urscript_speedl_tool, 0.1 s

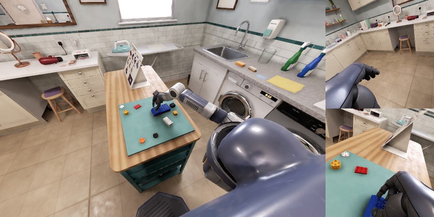R -55 520 527, -33 94 -13, -43 -3 90, 13, tips 12 27 125, 15 65 126, 6 44 74, -10 40 66, -21 39 59. L -437 346 -126, -5 92 39, 92 19 -35, 96, tips 15 12 123, 21 -106 124, 4 -106 125, -13 -107 122, -28 -104 102. Base. Head -33 45. Camera 591, 0 71 70, 100 0 0

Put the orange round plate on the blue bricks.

speedl(in_tool([0.000, 0.000, 0.000, 0.00, 0.00, 0.00]), a=5) # right
rq_move(229) # right
set_thumb([0.000, 0.000, 0.000]) # right
set_index([0.000, 0.000, 0.000]) # right
set_middle([0.000, 0.000, 0.000]) # right
set_ring([0.000, 0.000, 0.000]) # right
set_little([0.000, 0.000, 0.000]) # right
speedl(in_tool([0.000, 0.000, 0.000, 0.00, 0.00, 0.00]), a=5) # left
rq_move(0) # left
set_thumb([0.000, 0.000, 0.000]) # left
set_index([0.000, 0.000, 0.000]) # left
set_middle([0.000, 0.000, 0.000]) # left
set_ring([0.000, 0.000, 0.000]) # left
set_little([0.000, 0.000, 0.000]) # left
set_base([0.000, 0.000, 0.00])
set_head([0.00, 0.00])
